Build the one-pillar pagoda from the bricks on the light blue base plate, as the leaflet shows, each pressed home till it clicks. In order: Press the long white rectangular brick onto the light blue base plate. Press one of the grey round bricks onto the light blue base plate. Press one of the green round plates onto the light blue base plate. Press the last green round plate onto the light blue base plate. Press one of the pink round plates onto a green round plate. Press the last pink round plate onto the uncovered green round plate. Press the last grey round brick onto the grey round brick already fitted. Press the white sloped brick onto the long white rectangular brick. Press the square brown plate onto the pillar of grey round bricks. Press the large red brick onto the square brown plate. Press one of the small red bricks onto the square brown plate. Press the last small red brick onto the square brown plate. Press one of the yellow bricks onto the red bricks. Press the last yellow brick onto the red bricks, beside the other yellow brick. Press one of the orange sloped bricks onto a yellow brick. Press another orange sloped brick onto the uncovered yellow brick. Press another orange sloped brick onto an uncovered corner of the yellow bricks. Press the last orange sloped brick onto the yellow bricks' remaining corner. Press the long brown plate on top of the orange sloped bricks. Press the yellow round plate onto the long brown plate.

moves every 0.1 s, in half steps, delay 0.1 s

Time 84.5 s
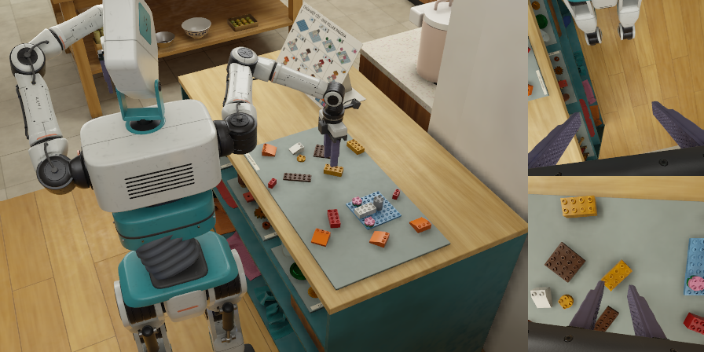C542 R541827632500600499533499406042e470737642 L385753638500600500405500468128e335698583

R435510581500488502500
R439510578500488502500
R442510574500488500500
R450508562500490500500
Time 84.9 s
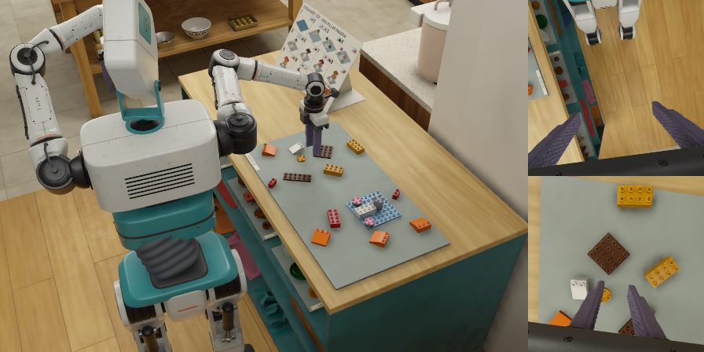C542 R525830653500600500543500410042e454739640 L385753638500600500405500468128e335698583

R461506549502492500500
R473506536502494502500
R481504525500496502500
R490502512
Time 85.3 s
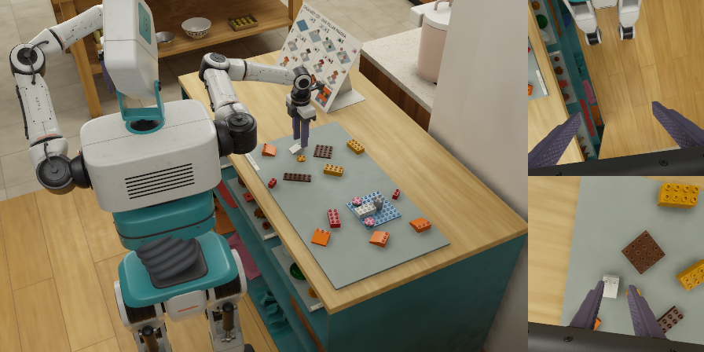C542 R517831663500600500548500412042e450740639 L385753638500600500405500468128e335698583

hold
hold
R500512500
R500526500
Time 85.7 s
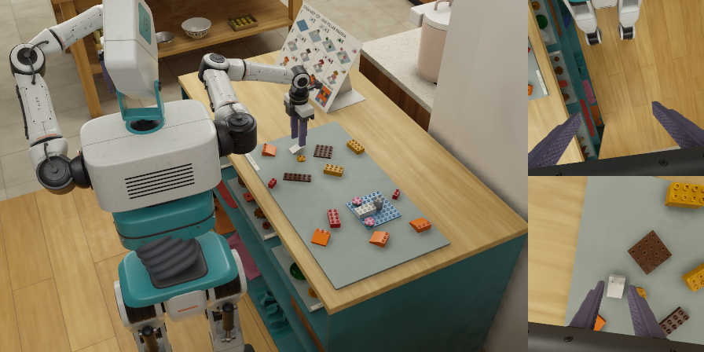C542 R517831664500600500548500412042e450741639 L385753638500600500405500468128e335698583

R502532500
R502528500
R500522500
R500516500
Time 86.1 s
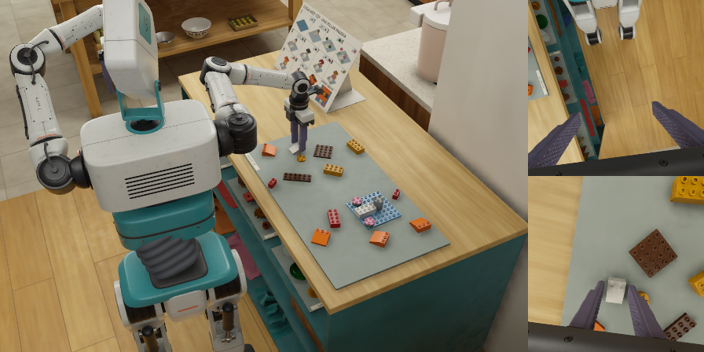C542 R517838664500600500548500412042e451744639 L385753638500600500405500468128e335698583

hold
hold
R500500500502498500460
R500500500502498500460
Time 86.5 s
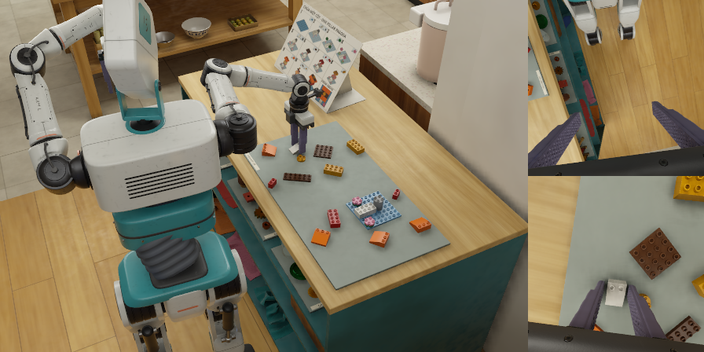C542 R517839664500600500548500412042e451745639 L385753638500600500405500468128e335698583

R500500500500500500460
hold
R500500500500500500490
R500500500500500500490
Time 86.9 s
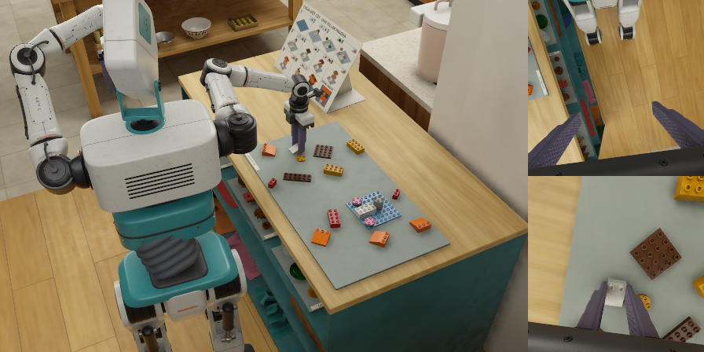C542 R517839664500600500549500413030e451745639 L385753638500600500405500468128e335698583

R500496500500500500490
R503478495
R508462488
R521458465
R538462439498502500500
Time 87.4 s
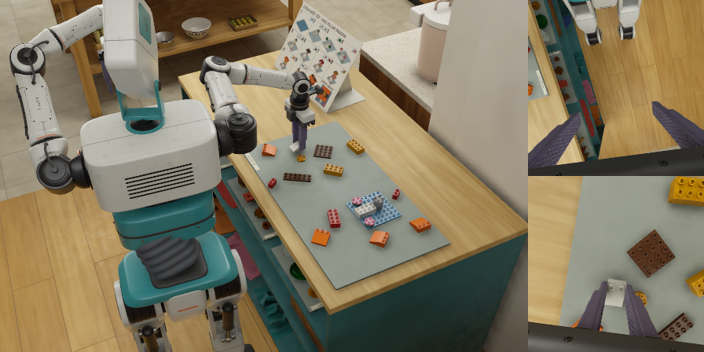C542 R518834661500600501549501413030e451741639 L385753638500600500405500468128e335698583

R551474422
R556486417
R557492412
R557492410500502500500
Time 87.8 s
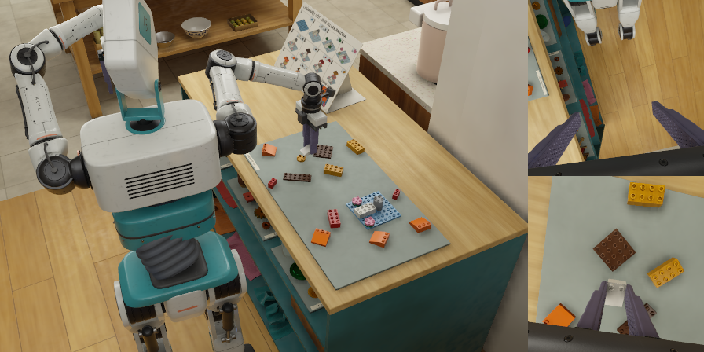C542 R530829644500600500548500412030e460738641 L385753638500600500405500468128e335698583

R557492412
R557492412
R557494412498502498500
R559494412
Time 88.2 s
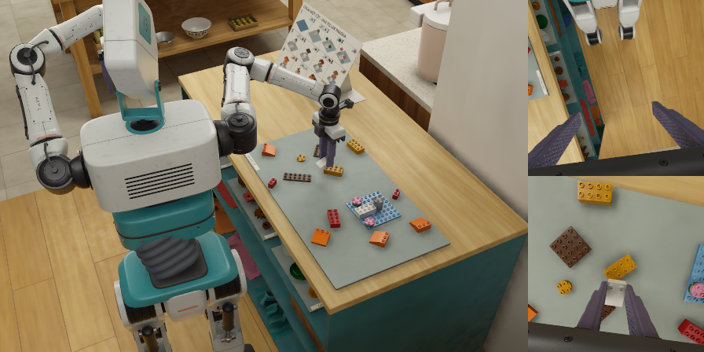C542 R542827624500600501547501412030e475737642 L385753638500600500405500468128e335698583

R559492412
R557492412
R557492412500502500500
R557494412
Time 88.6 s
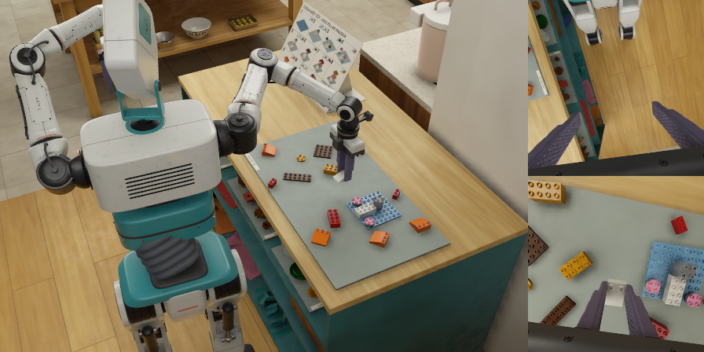C542 R554825607500600500547500411030e490738640 L385753638500600500405500468128e335698583

R556496415
R552500419
R542512438500502498500
R528524457
